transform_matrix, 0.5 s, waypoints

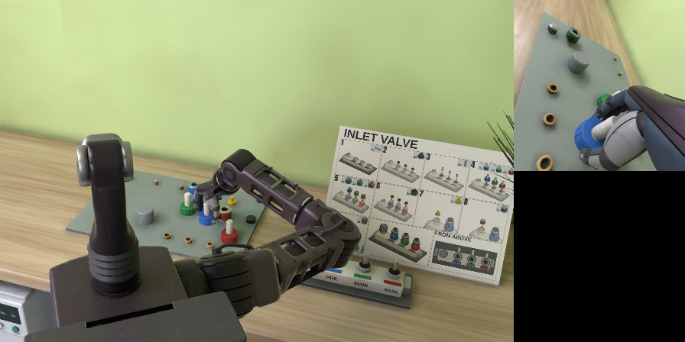R 519 -278 70, 0 0 -100, 94 33 0, 33, tips 13 16 104, 20 62 106, 5 62 105, -8 34 52, -17 33 47. Base. Camera -581 62 877, 79 -33 -51, -36 -93 5
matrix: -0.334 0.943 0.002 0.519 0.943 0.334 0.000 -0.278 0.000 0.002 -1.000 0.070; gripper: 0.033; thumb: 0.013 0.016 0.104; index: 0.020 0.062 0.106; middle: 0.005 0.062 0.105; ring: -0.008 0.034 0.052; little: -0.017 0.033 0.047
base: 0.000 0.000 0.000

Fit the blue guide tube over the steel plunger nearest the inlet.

matrix: -0.335 0.942 0.000 0.520 0.942 0.335 0.001 -0.277 0.001 0.000 -1.000 0.097; gripper: 0.018; thumb: 0.014 0.032 0.101; index: 0.019 0.052 0.103; middle: 0.005 0.053 0.103; ring: -0.008 0.034 0.048; little: -0.017 0.033 0.044
base: 0.000 0.000 0.001
